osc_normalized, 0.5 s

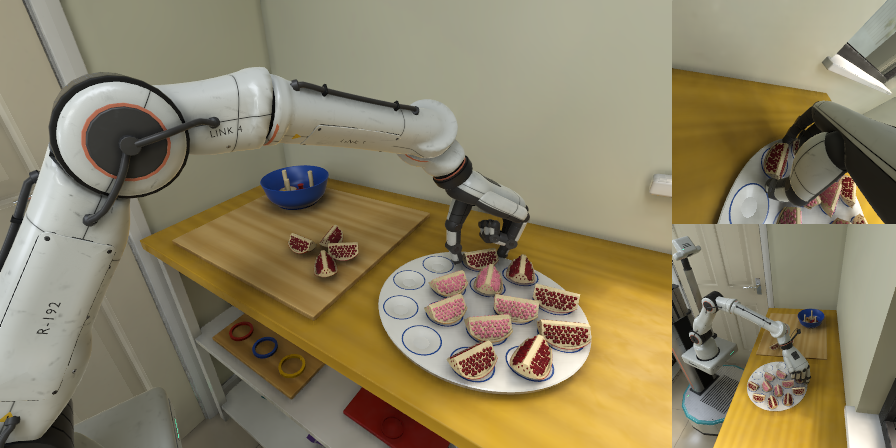R 802 11 39, -1 0 -100, 91 -42 -1, 47, tips 21 19 177, 21 113 178, 9 61 99, -14 58 85, -31 57 77. Base. Camera 282 -365 452, 41 77 -48, 86 -51 -9

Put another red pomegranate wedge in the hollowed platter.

[-0.064, 0.059, 0.204, -0.001, 0.001, -0.013, 0.30, 0.000, 0.000, 0.000, 0.000, 0.000, 0.000, 0.000, 0.008, 0.024, 0.001, -0.013, 0.035, 0.001, 0.002, 0.031, 0.000, 0.000, 0.000]
